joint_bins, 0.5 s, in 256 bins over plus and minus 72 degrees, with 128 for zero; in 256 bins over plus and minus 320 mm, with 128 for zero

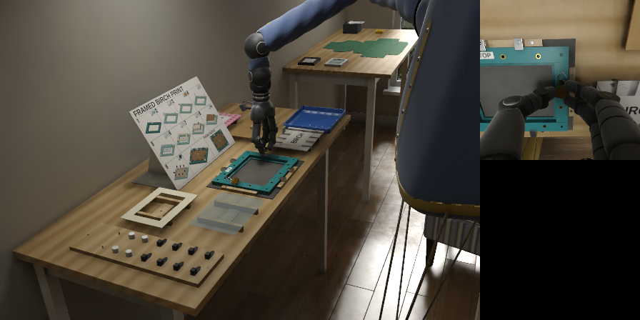R joints 100 71 -124 109 -67 -4 -127, 606 -543 56, -1 1 -100, -29 -96 0, 12, tips 0 -18 177, 15 17 178, -15 17 178. Torso joints 818. Base. Camera 228 1042 773, 26 -87 -43, -96 -26 -6

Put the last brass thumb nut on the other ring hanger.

127 128 128 128 129 127 129 0 128 128 128 128 128 128 128 128 128 128 128 128 128
